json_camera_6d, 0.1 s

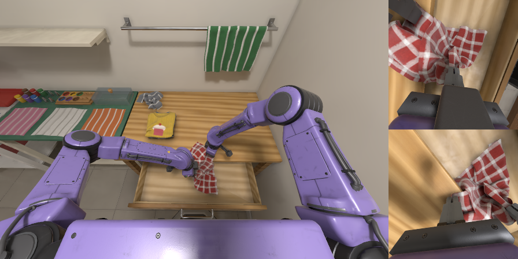R 104 149 794, 0 58 81, -47 72 -51, 3. L -4 231 736, 25 53 81, 0 84 -55, 2. Base. Head 0 54. Camera 1547, 0 -58 -81
{"right": {"position": [0.104, 0.149, 0.794], "rotation": [0.881, 0.384, -0.276, -0.473, 0.716, -0.514], "gripper": 0.003}, "left": {"position": [-0.004, 0.231, 0.736], "rotation": [0.969, -0.139, -0.203, 0.005, 0.836, -0.548], "gripper": 0.002}, "base": [0.000, 0.000, 0.000], "head": [0.001, 0.951]}

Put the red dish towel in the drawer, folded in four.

{"right": {"position": [0.104, 0.150, 0.795], "rotation": [0.882, 0.383, -0.275, -0.472, 0.717, -0.514], "gripper": 0.002}, "left": {"position": [-0.004, 0.231, 0.739], "rotation": [0.969, -0.139, -0.206, 0.004, 0.839, -0.545], "gripper": 0.002}, "base": [0.000, 0.000, 0.000], "head": [0.003, 0.950]}
